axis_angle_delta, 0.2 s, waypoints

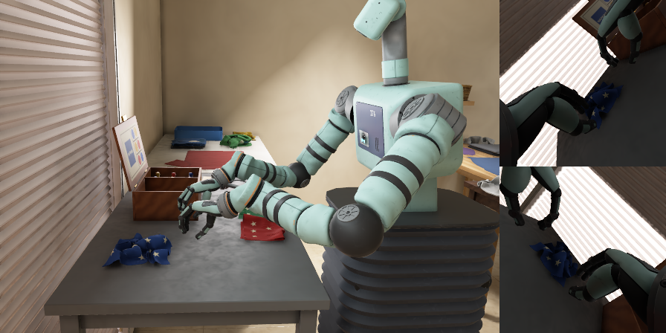R 588 -51 81, 37 14 -92, 86 31 40, 22, tips 13 22 105, 18 57 106, 3 57 105. L 573 84 82, 38 -14 -91, -86 31 -41, 22, tips 13 -22 104, 18 -57 105, 4 -57 106. Base. Camera 520 1014 478, -9 -97 -24, -100 8 3

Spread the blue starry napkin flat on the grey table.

right position: 3.9 0.9 -1.3; rotation: 0.21 -0.96 0.20 2.5; thumb: 0.0 0.0 0.0; index: 0.0 0.0 0.0; middle: 0.0 0.0 0.0
left position: 3.7 0.5 -1.3; rotation: -0.26 -0.97 0.00 2.2; thumb: 0.0 0.0 0.0; index: 0.0 0.0 0.0; middle: 0.0 0.0 0.0
base: 0.0 0.0 0.0
